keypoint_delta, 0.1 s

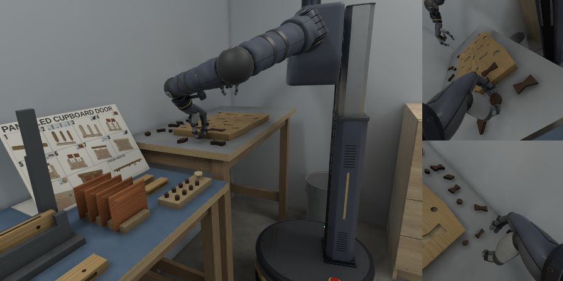R 105 160 1600, 0 100 0, -96 0 30, 50, tips 15 14 124, 23 80 125, 6 79 125, -10 40 66, -21 39 60. L -59 256 1019, 1 100 4, -54 4 -84, 25, tips 15 -26 124, 24 -66 125, 7 -66 125, -10 -40 59, -21 -39 53. Base. Camera 1133, -1 27 96, 100 5 0

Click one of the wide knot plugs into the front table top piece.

R500500500t500501500i500500500m500500500r500500501l500500500 L526475518508500512492501487t501488498i500506499m500506498r500499499l500500499 B500500500
